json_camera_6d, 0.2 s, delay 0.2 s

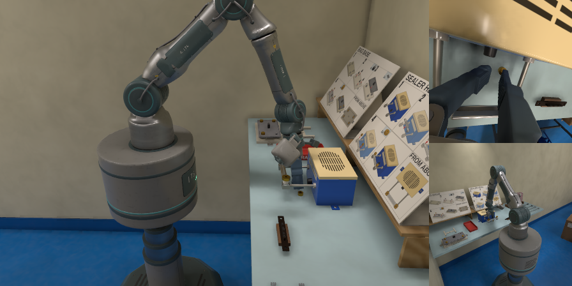R 279 140 1089, 15 97 18, -13 20 -97, 20. Base. Camera 644, -5 -90 -43
{"arm": {"position": [0.279, 0.140, 1.089], "rotation": [0.980, -0.122, -0.156, -0.129, 0.203, -0.971], "gripper": 0.020}, "base": [0.000, 0.000, 0.000]}

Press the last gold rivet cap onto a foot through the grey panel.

{"arm": {"position": [0.283, 0.143, 1.084], "rotation": [0.980, -0.139, -0.141, -0.120, 0.148, -0.982], "gripper": 0.020}, "base": [0.000, 0.000, 0.000]}
